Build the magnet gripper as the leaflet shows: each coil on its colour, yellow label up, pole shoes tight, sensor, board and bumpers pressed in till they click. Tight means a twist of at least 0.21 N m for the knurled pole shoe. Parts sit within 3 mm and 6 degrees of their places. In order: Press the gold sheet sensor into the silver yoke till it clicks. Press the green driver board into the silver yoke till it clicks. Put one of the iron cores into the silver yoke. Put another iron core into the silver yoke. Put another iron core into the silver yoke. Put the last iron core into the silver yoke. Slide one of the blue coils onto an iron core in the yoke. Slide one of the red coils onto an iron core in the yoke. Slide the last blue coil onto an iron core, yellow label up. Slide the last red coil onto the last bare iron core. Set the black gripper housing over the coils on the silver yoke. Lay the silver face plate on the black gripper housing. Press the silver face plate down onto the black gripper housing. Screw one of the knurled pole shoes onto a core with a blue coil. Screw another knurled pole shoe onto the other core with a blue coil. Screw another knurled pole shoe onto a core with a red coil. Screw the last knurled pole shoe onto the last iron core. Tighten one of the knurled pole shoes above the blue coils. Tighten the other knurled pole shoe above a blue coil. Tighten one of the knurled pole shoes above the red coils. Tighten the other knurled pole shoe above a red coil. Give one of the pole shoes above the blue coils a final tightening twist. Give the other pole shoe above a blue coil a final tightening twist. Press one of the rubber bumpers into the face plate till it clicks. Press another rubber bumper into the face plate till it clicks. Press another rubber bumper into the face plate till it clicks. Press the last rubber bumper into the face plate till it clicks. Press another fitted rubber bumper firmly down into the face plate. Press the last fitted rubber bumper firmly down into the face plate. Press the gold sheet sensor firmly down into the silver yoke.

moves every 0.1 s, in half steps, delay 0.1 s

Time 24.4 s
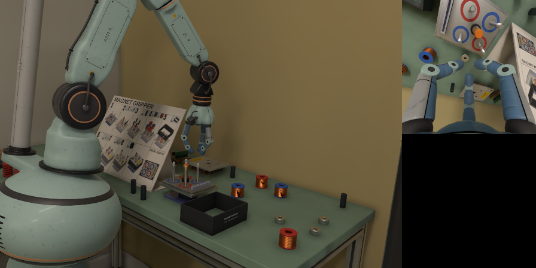C512 R508580562495600505436493577023t500480646i517510646m483510647e461455530

R564512587498530499500
R559512591499534497500
R547514596500534500500
R535516600500536500500
R517516604498536499500
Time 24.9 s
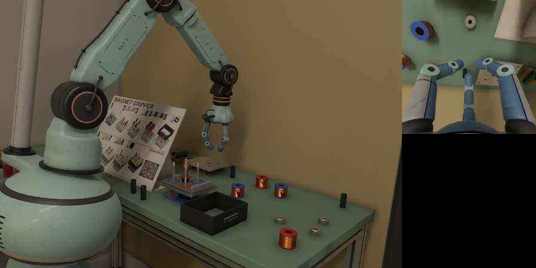C512 R524583586496600503463496593024t500480646i518510647m483510647e473468545

R496516605498536499500
R474516603499536497500
R455516596501536498500
R440514590501536498500
R430512582500534500500
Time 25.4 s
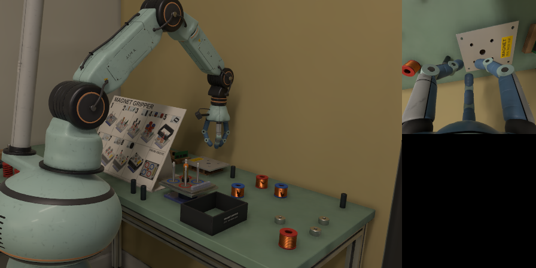C512 R518588614498600501496499600024t500480646i518510647m483510647e472477559

R422514578500532500500
R421514575500530500500
R422514573500526500500
R426516571500522500500
R436522560500518500500
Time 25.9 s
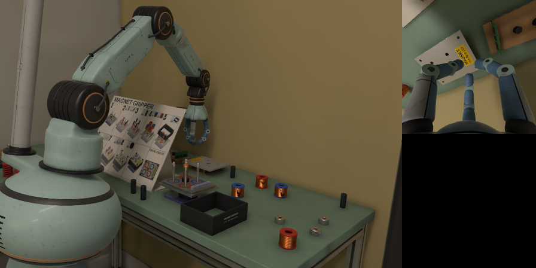C512 R497591635499600500524500597024t500480646i518510647m483510647e463483571

R452528544500512500500
R471522527
R488510509502502501500
hold
hold
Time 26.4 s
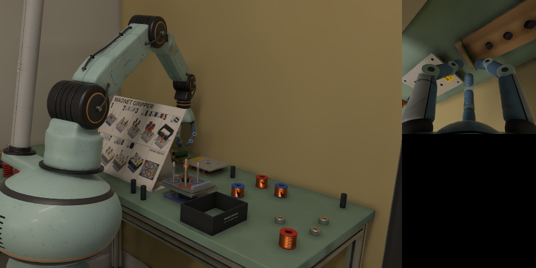C512 R488596643500600500532500595024t500480646i518510647m483510647e461487575

R502502501
R501510503500498500500
R499520502
R499530502501498498500
R500536500
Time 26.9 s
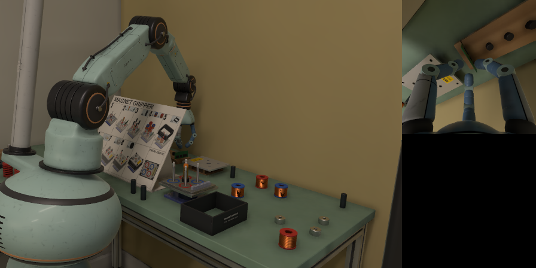C512 R488599644500600500531500595024t500480646i518510647m483510647e461489577

R500534500
R500528500
R500516500
hold
hold
